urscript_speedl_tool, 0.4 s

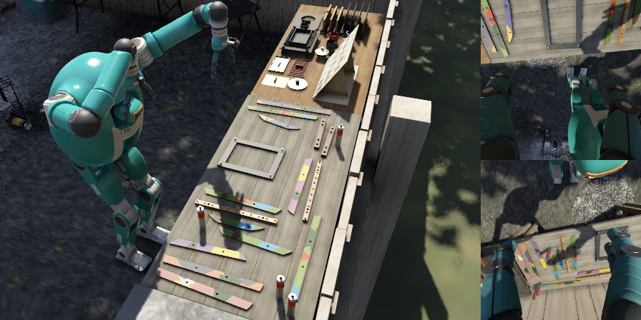R -399 970 1325, 2 100 -1, 47 0 88, 126, tips 0 -75 146, 12 74 147, -12 74 147. L -96 954 1563, 2 100 -1, -46 0 -89, 126, tips 0 75 145, 12 -74 147, -12 -74 147. Base. Camera 2134, -2 69 73, 100 2 0

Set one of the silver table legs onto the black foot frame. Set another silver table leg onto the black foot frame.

speedl(in_tool([-0.007, 0.000, -0.004, 0.01, 0.05, 0.00]), a=5) # right
rq_move(0) # right
set_thumb([0.000, 0.000, 0.000]) # right
set_index([0.000, 0.000, 0.000]) # right
set_middle([0.000, 0.000, 0.000]) # right
speedl(in_tool([0.008, -0.001, 0.004, -0.01, -0.05, 0.00]), a=5) # left
rq_move(0) # left
set_thumb([0.000, 0.000, 0.000]) # left
set_index([0.000, 0.000, 0.000]) # left
set_middle([0.000, 0.000, 0.000]) # left
set_base([0.000, 0.000, 0.000])
